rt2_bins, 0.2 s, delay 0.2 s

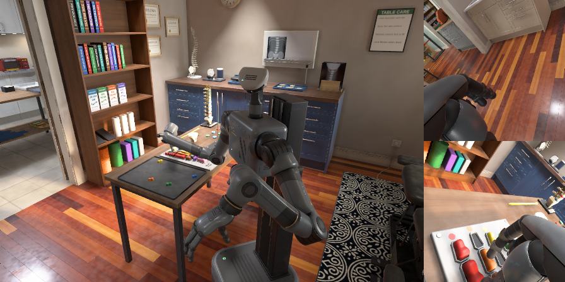R 334 -652 64, -4 -2 -100, -27 -96 3, 14, tips 16 25 123, 25 68 125, 6 44 74, -13 41 66. L 422 455 259, 0 0 -100, -100 0 0, 96, tips 17 13 122, 29 -106 123, 6 -107 125, -18 -107 121. Base. Camera 586 1006 833, -28 -87 -39, -95 31 -1

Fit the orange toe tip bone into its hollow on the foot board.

0 144 150 128 130 127 186 217 128 128 128 128 128 128 128 128 128 128 128 128 128 128 128 128 128 128 0 128 128 128 128 128 128 128 128 128 128 128 128 128 128 128
